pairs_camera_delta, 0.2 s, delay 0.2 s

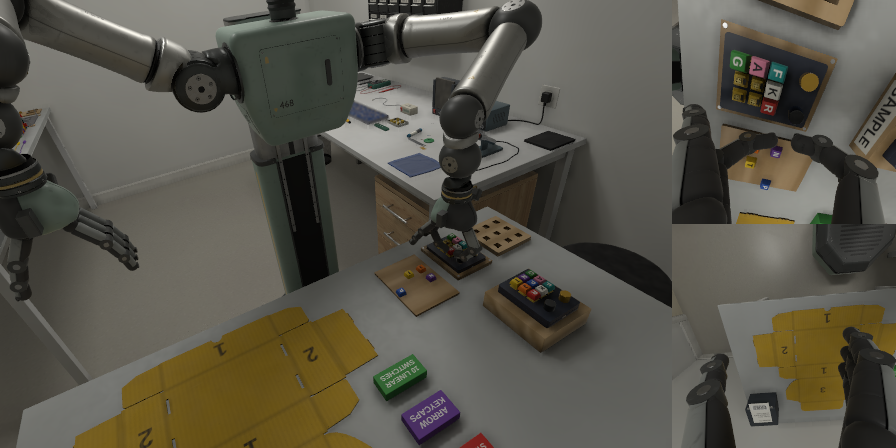R -393 72 570, 10 82 56, 88 -34 33, 126, tips 0 -75 145, 23 74 147, 0 74 147, -23 74 147. L 258 67 839, 10 82 56, 64 38 -67, 13, tips 0 17 129, 23 -91 138, 0 -14 131, -23 -91 139. Base. Camera 603, -10 -82 -56

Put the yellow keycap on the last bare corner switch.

R: position x=+0 y=+1 z=+0 | L: position x=-80 y=+24 z=-1 rotation rx=+1.2 ry=+7.7 rz=+5.3 grip=+1 thumb thumb_x=+0 thumb_y=+0 thumb_z=+0 index index_x=+0 index_y=-8 index_z=-7 middle middle_x=+0 middle_y=+0 middle_z=+0 ring ring_x=+0 ring_y=-11 ring_z=-9 | base forward=+0 left=+0 turn_left=+0.0
